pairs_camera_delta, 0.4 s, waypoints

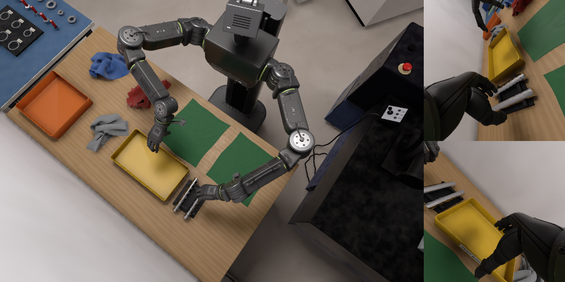R -216 3 1152, 0 28 96, -55 80 -24, 81, tips 13 -10 103, 18 89 104, 3 90 105, -11 90 102, -24 88 86. L -16 228 1122, -9 48 88, 96 26 -4, 42, tips 12 -12 104, 18 -67 105, 3 -67 105, -10 -67 102, -23 -69 92. Base. Camera 2095, 0 -28 -96

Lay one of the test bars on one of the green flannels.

R: position x=+0 y=+0 z=+0 rotation rx=-0.1 ry=+0.0 rz=+0.0 | L: position x=-50 y=+29 z=+27 rotation rx=-3.7 ry=+5.7 rz=+17.1 grip=+1 thumb thumb_x=+0 thumb_y=+0 thumb_z=+0 index index_x=+0 index_y=-1 index_z=+0 middle middle_x=+0 middle_y=+0 middle_z=+0 ring ring_x=+0 ring_y=+0 ring_z=+0 little little_x=+0 little_y=+0 little_z=+0
